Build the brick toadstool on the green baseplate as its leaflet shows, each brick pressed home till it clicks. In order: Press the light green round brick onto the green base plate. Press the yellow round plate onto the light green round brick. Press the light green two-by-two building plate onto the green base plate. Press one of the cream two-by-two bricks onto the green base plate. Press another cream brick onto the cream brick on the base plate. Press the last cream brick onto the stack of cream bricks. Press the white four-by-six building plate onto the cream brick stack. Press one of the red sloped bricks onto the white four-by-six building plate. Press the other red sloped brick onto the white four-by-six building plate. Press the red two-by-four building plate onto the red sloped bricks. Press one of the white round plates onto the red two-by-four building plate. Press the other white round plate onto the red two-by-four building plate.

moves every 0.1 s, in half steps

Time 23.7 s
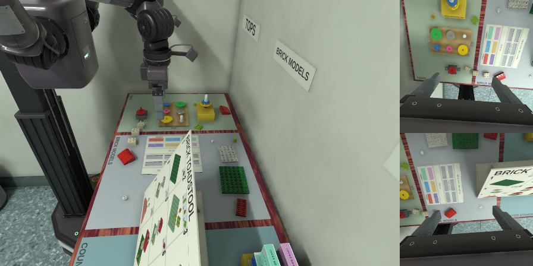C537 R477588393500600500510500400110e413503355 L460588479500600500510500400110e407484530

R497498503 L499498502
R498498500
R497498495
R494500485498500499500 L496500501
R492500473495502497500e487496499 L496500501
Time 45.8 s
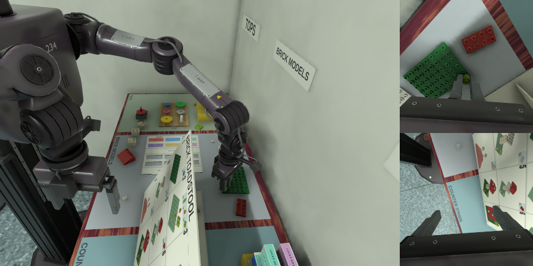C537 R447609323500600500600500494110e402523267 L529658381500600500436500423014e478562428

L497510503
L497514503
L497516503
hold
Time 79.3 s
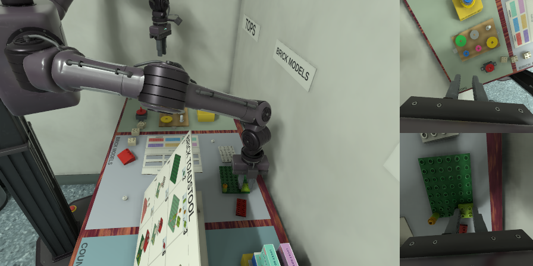C537 R547659383500600500600500503024e485556356 L460593522500600500461500408025e387511530

hold
hold
R494504498 L496498499
hold
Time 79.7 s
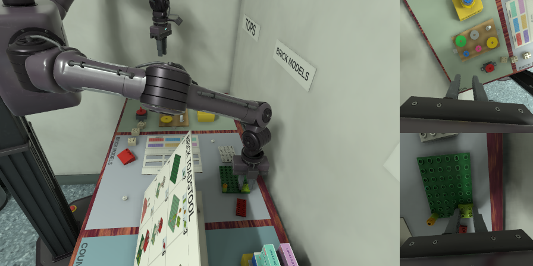C537 R547660383500600500600500503024e485556356 L460593522500600500461500408025e386511530

hold
R494506498
R494514498
R494524498
R492532498
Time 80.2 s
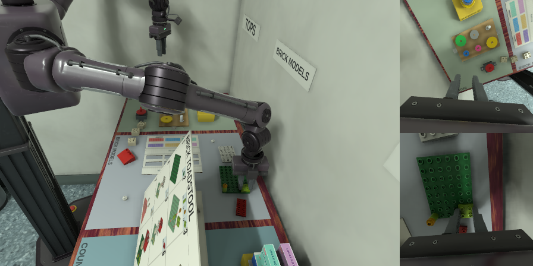C537 R547660383501600500600499503024e485556357 L460593522500600500461500408025e386511531

hold
R492530498
R492522498
R494514498
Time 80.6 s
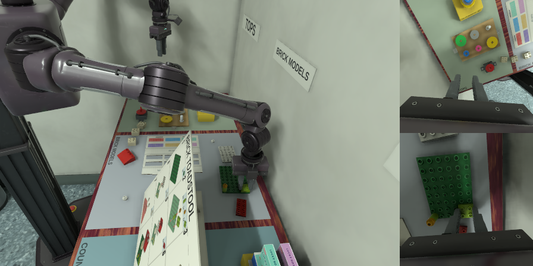C537 R547660383501600500600499502024e485556357 L460593522500600500461500408025e387511530

R494508498
R494502498
hold
hold
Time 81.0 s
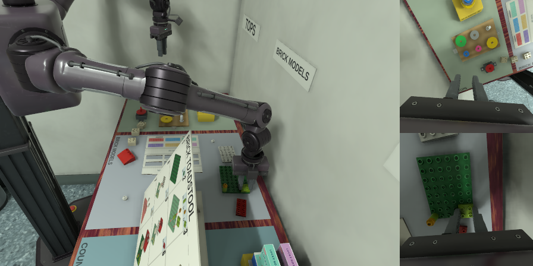C537 R547660383500600500600500502024e485556356 L460593522500600500461500408025e386511530

hold
hold
R498498499500500500500
hold
hold
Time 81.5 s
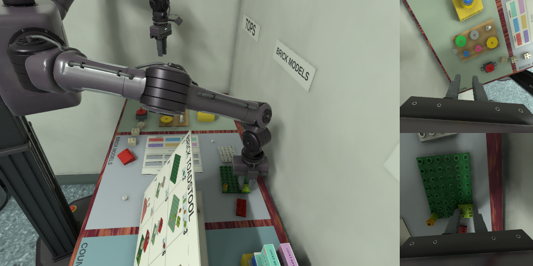C537 R547660383501600500600499502024e485556356 L460593522500600500461500408025e386511530

R496498501
R496498501500500500510
hold
hold
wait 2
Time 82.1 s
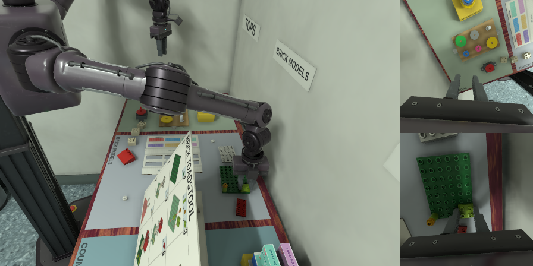C537 R547660383501600500600499502028e485556356 L460593522500600500461500408025e386511530

hold
hold
hold
R494470500 L498500499
R487444509500502500519 L499502498
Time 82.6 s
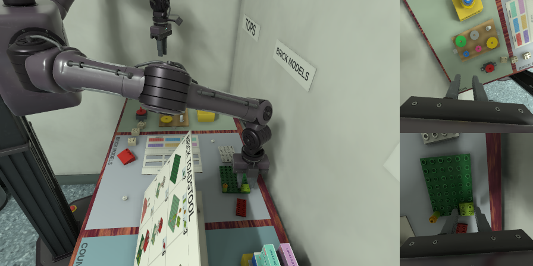C537 R547658383500600500600500503034e485555355 L461593522500600500461500408025e386511530

R469442543500504500500
R448456581499508502500 L496500499
R438472601499508502500
R436486606500508500500e509496534 L498500501
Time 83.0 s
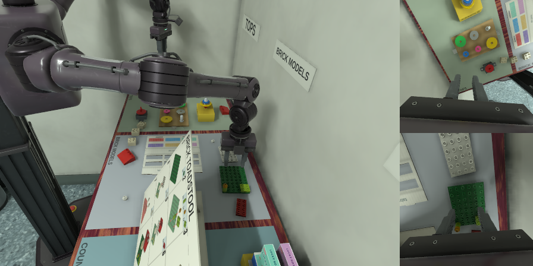C537 R536648401500600500600500497053e485550354 L461593522500600500461500408025e386511530

R434494606500508500500e511498543
R434494606500508500500e512504553
R431494603500508500500e511506555
R425494601502508501500e508504559
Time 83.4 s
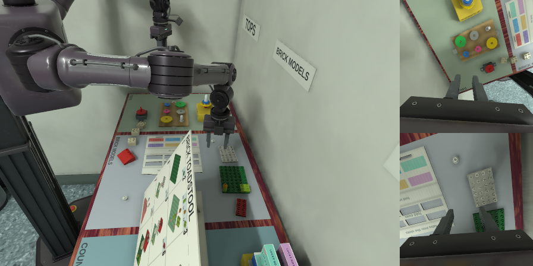C537 R521647425500600499600500491053e487550363 L461593521500600500461500408025e386511530

R420496596502508501500e506504558
R416494590500508500500e505494562
R407494584500510500500e501492563
R403494578500510500500e498498564 Le507504498
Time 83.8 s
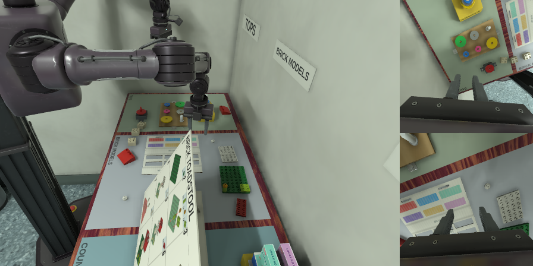C537 R505646443501600500599499485053e488549376 L461593522500600500461500408025e386511530

R399494569499508502500e496492563
R396494566502508501500e492488564
R390496556500508500500e491498562
R386494548500508500500e485488566
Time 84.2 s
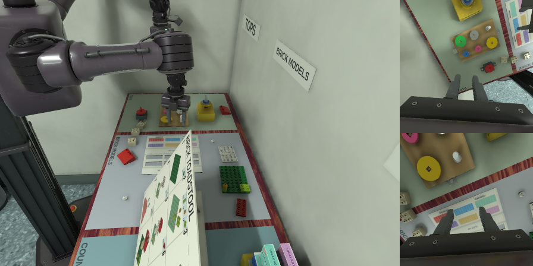C537 R481645457500600499598500479053e486548389 L460593522500600500461500408025e386511530

R385494546502508501500e483490566
R384496541501508502500e478506569
R384498541499510502500e472506575
R387504538500510500500e465494577
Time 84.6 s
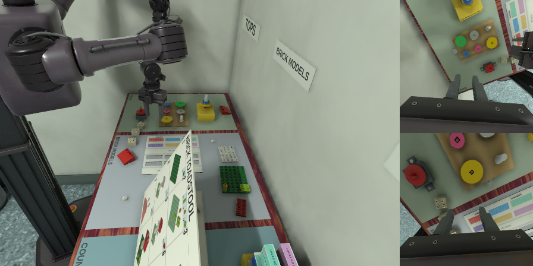C537 R453645469500600499596500471053e481547405 L460593522500600500461500408025e387511530

R401514534502508501500e466502567
R421524527502506501500
R456534514
R485536502
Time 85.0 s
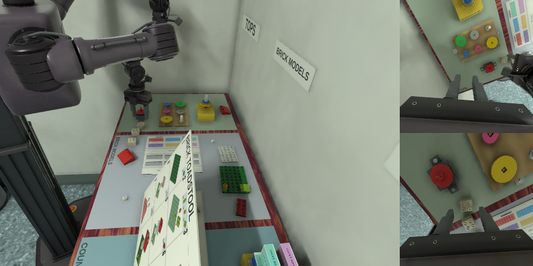C537 R439651474500600500595500468053e475550417 L460593522500600500461500408025e387511530

R499522498
R499506498500500500500
hold
R499498498
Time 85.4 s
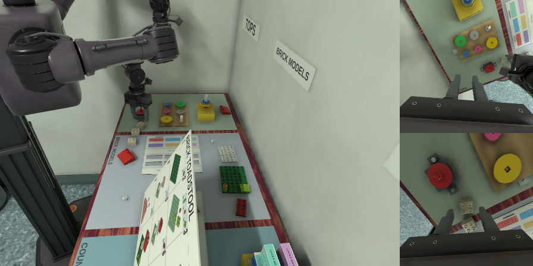C537 R438653474500600500595500468053e474551418 L460593522500600500461500408025e387511530

hold
hold
R501500496 L499498496
R504500495 L500498494
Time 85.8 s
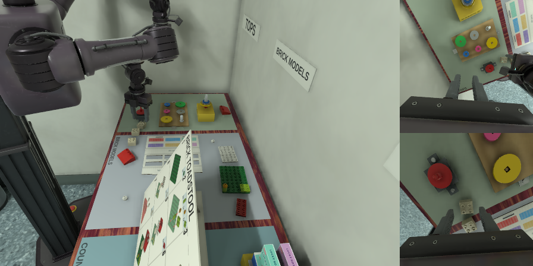C537 R439653474500600500595500468053e474551418 L460593522500600500461500408025e387511530

hold
hold
hold
R497512497500496500493
R495528494500490500500
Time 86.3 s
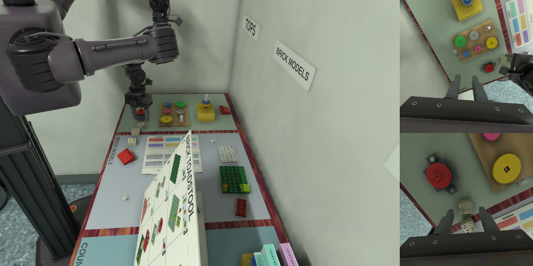C537 R439654473500600500595500469053e474552418 L461593521500600500461500408025e387511530

R497532495
R499528498
R499520498
R499512498
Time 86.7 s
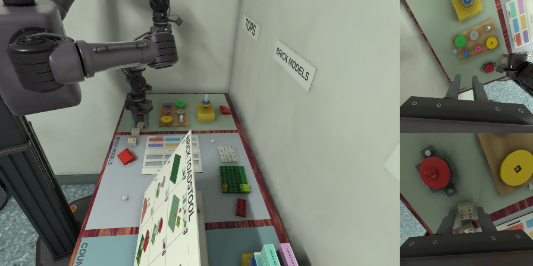C537 R439660473500600499596500472046e474556419 L461593521500600500461500408025e387511530

hold
hold
R499498498500500500460
R499498498500500500460
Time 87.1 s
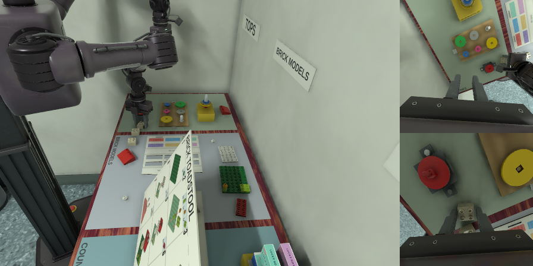C537 R439661473500600499596500472032e474556419 L461593521500600500461500408025e387511530

R501500498500500500468
hold
R499500498
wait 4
R507474491502498501500 L496498499
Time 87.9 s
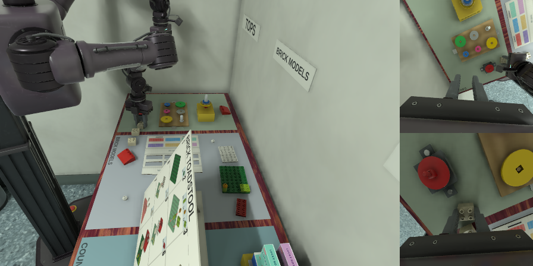C537 R439661473500600499596500472030e474556419 L461593521500600500461500408025e387511530

R522450481502496501500e518462474 L496498501e504502499
R553450459500494500500e531454449 Le504500499
R581466436498492499500e541464422
R597482424500492500500e542472406
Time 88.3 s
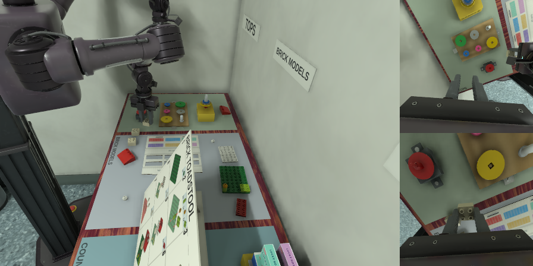C537 R450652465500600500597500476030e480548407 L460593522500600500461500408025e386511530

R601490423500492500500e534476404
R601494423500492500500e525480407
R599494424500492500500e515480413
R599492424500492500500
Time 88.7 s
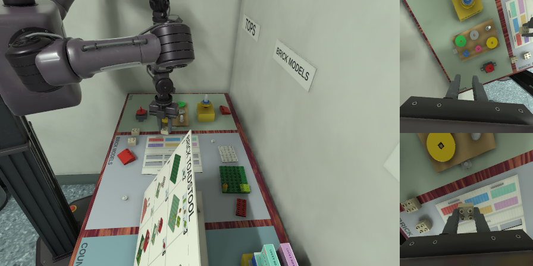C537 R473650448500600500598501482030e486543386 L460593522500600500461500408025e386511530

R599494422498490499500
R599494424499490498500
R601494425501492498500
R601494425500492500500
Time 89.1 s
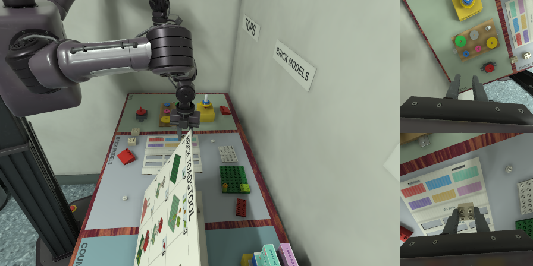C537 R495649432500600500599500489030e486541368 L460593522500600500461500408025e386511530

R599494424500492500500e496514449
R599494424499490498500e496520455
R599496424499490498500e496514470
R599496424500492500500e499522483
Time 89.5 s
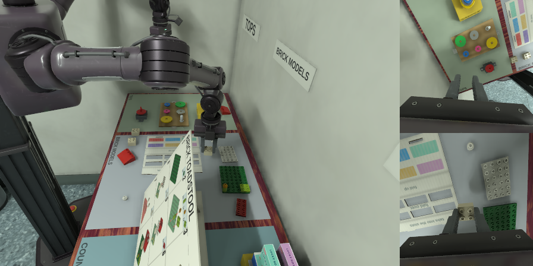C537 R515648417500600500600500495030e485543358 L460593522500600500461500408025e386511531

R596500428500492500500
R583514436499492498500e504524507
R567524449499492498500e506534514
R537532471e507536519
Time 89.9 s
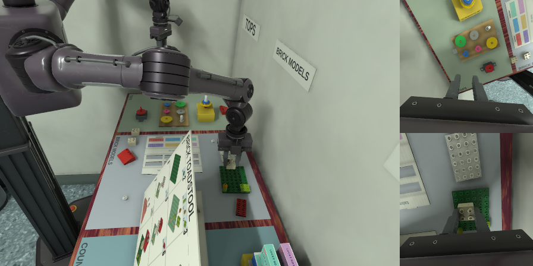C537 R537651400500600500600500502030e485549357 L460593522500600500461500408025e386511530

R511534491e507522521
R500522500e505510518
Re503506511
R496498501
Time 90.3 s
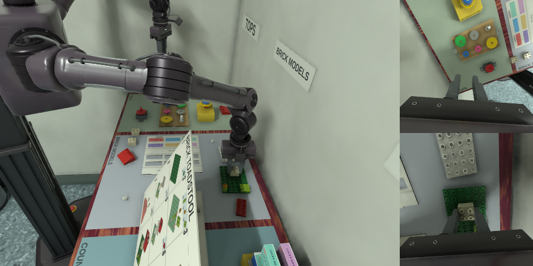C537 R539657399500600500600500503030e486552359 L460593522500600500461500408025e386511531

hold
hold
hold
R495498503 L496500501
R495496503 L495500503
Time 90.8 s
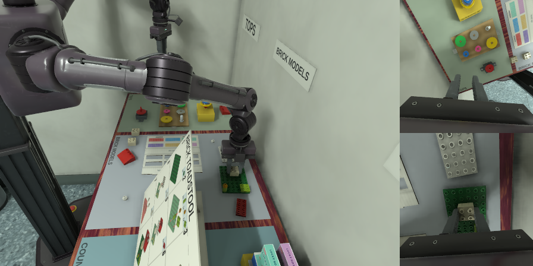C537 R538657399500600500600500503030e486552358 L460593522500600500461500408025e386511531

R495496503
hold
hold
R499500498500498500500
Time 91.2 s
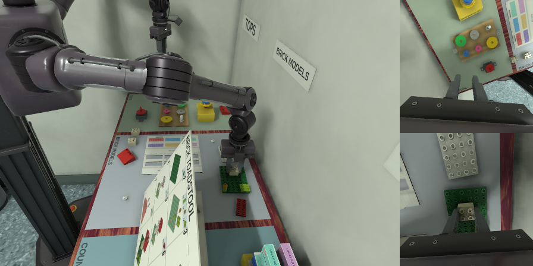C537 R538656400500600500600500503030e486552358 L460593522500600500461500408025e386511531

R497500495
R497502497
R498506499
R498508499
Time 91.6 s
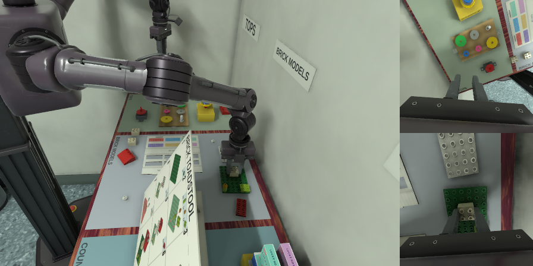C537 R538658399500600500600500503030e486552359 L460593522500600500461500408025e386511531

R496508499
R496508499
R496512499
R496520499
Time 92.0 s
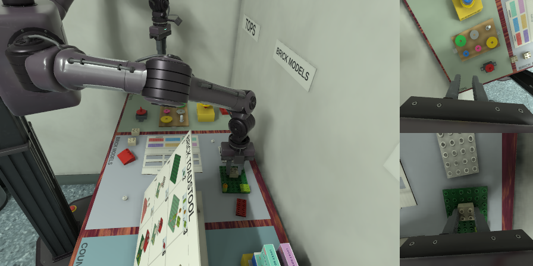C537 R538658399501600500600499503030e486553359 L460593522500600500461500408025e386511531

R496526499
R496528499
hold
R496510499
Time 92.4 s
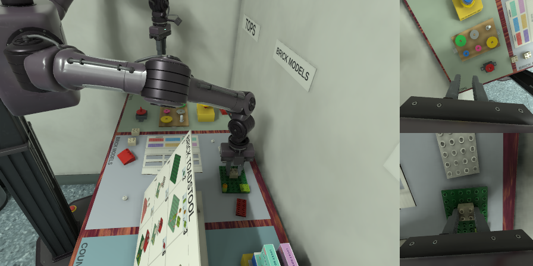C537 R538660399501600500600499503030e486554359 L460593522500600500461500408025e386511531

R496502499
R498500499
hold
hold
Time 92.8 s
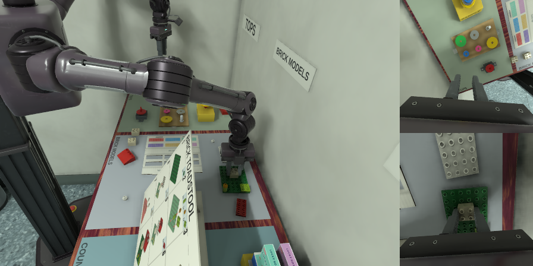C537 R539660399500600500600500503030e486554359 L460593522500600500461500408025e386511531

hold
R494500498499500502510
hold
R496500499
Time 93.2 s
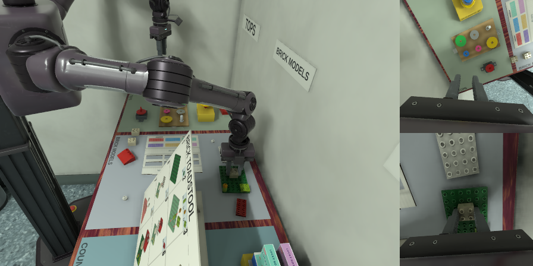C537 R538660399500600500600500503031e486554359 L460593522500600500461500408025e386511531

hold
hold
hold
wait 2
R498468499 L498500499
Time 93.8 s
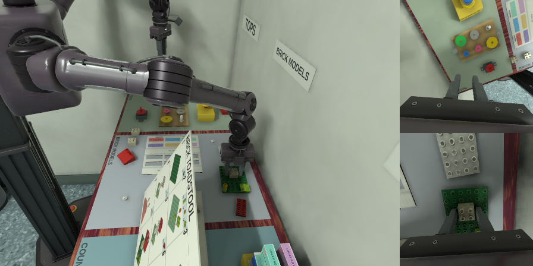C537 R538660399499600500600501503040e486554359 L460593522500600500461500408025e386511531

R496438501501500498513 L501500498
R486412506
R469406514
R438432534499498502500e493466488
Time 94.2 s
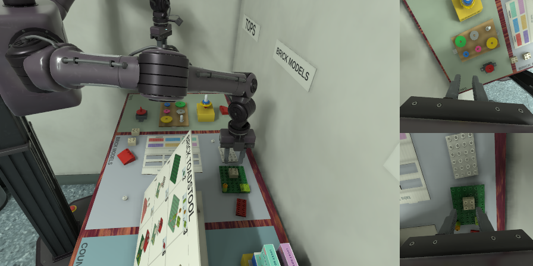C537 R535643401501600500600499503046e484546353 L461593522500600500461500408025e386511530

R408470553e496482493
R395492561e499496498
R393500561e502502507
R391504562500498500500e507502521
